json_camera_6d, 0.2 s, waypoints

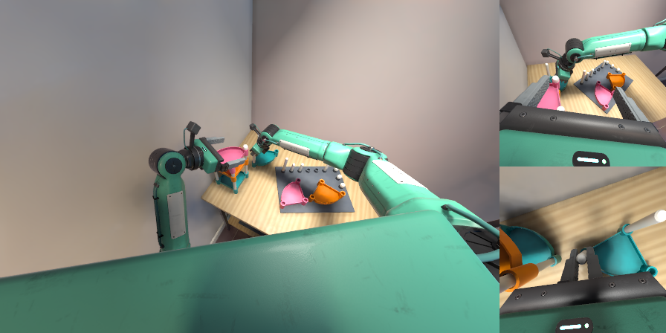R 23 -79 929, -34 31 89, 58 -68 45, 14. L -65 -56 567, 70 -22 68, 63 64 -43, 110. Base. Camera 1652, 0 -56 -83
{"right": {"position": [0.023, -0.079, 0.929], "rotation": [-0.744, -0.666, -0.051, 0.576, -0.679, 0.454], "gripper": 0.014}, "left": {"position": [-0.065, -0.056, 0.567], "rotation": [0.341, -0.733, -0.589, 0.631, 0.643, -0.434], "gripper": 0.110}, "base": [0.000, 0.000, 0.000]}

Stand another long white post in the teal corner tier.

{"right": {"position": [0.022, -0.074, 0.934], "rotation": [-0.747, -0.663, -0.049, 0.577, -0.683, 0.449], "gripper": 0.000}, "left": {"position": [-0.065, -0.059, 0.570], "rotation": [0.340, -0.734, -0.588, 0.631, 0.641, -0.436], "gripper": 0.110}, "base": [0.000, 0.000, 0.000]}
